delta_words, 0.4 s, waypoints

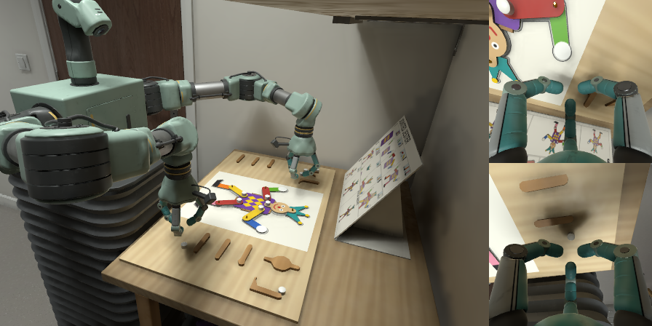R -138 476 606, 0 100 0, -87 0 -50, 25, tips 0 -21 133, 18 10 132, -18 11 132. L 203 485 915, 0 100 -1, -48 1 88, 26, tips 0 21 133, 18 -10 133, -18 -11 133. Base. Camera 547, 2 44 90, 100 -4 0

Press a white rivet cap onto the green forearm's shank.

R right 0 close 1t500500499i500500500m500500500 L right 35 down 19 away 99 cw 31 close 1t500499500i500500500m500500500 B500500500
